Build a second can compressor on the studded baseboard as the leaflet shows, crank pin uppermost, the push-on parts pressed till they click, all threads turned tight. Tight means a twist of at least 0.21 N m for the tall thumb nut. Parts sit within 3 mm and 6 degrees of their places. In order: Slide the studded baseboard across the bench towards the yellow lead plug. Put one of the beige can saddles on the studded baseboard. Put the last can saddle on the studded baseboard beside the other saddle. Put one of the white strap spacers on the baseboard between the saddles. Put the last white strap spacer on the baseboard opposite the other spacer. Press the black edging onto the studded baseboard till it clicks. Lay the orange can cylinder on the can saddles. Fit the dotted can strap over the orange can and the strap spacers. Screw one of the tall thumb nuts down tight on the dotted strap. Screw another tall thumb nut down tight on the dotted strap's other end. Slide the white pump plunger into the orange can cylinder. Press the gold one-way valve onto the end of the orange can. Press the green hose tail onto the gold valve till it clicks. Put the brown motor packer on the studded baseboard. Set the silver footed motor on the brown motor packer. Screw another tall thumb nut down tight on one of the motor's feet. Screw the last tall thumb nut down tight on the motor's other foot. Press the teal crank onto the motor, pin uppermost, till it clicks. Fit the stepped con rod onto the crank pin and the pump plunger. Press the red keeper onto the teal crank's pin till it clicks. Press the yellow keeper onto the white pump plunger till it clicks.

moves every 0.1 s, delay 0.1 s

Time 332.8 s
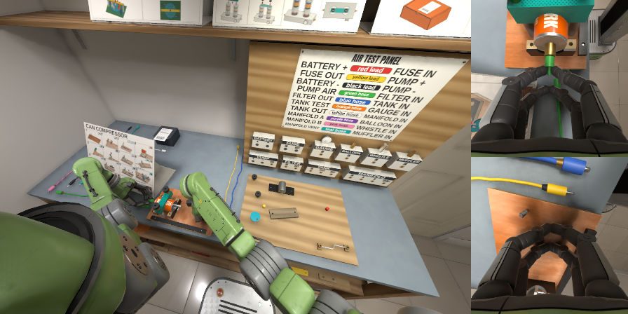C548 R462682324500600501501501400000t519497645i518507645m482504645r482495645e514628267 L393678340552585496477509403003t519509646i518490647m482494646r482506646e414613290

L504502501t500482491i498527485m500523487r500478487
L506502500i498527485r500478487
L508502499i498526486
L510503499i498526486
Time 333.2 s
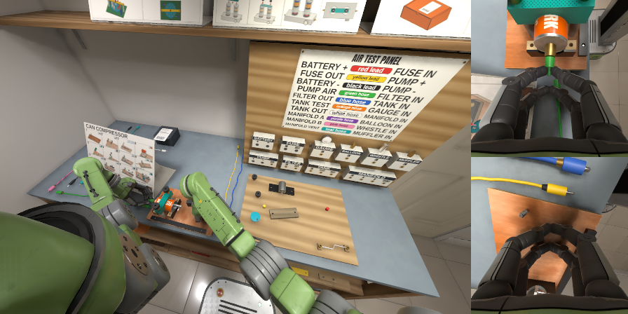C548 R462682324500600501501501400000t519497645i518507645m482505645r482495645e515628267 L393678340552585496478509403002t518508646i518490647m482495645r482505645e415614290

L511504499i498526486
hold
hold
L507504500
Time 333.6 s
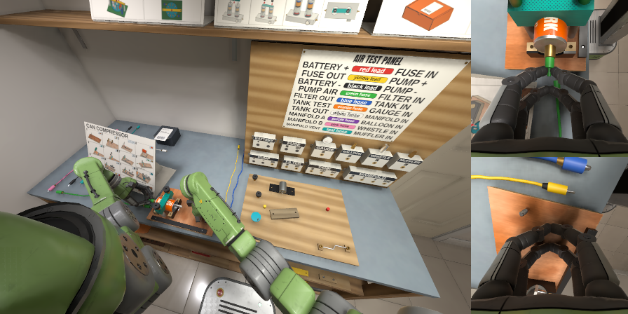C548 R463682324500600501501501400000t519497645i518507645m482504645r482495645e516628267 L395677340552585496478509403002t518508646i518490646m482495645r482505645e417613289

L504504501
L501504501
L499503502
hold
